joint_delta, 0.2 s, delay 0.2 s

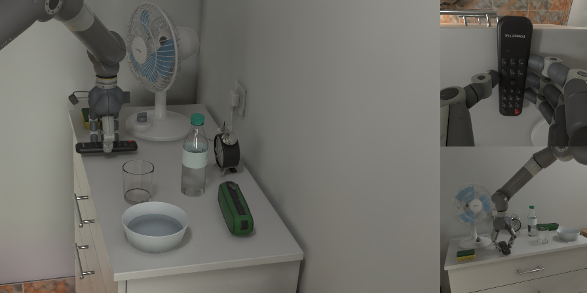R joints 47 63 10 68 -27 58 -49, 574 -459 38, 0 0 -100, 100 -4 0, 39, tips 0 -34 176, 30 29 178, 0 29 178, -30 29 178. Torso joints 828. Camera -1303 -167 967, 85 -29 -44, -29 -96 7

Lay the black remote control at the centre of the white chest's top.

R561488499483496537420485t500523492i500489497m500488497r500489497
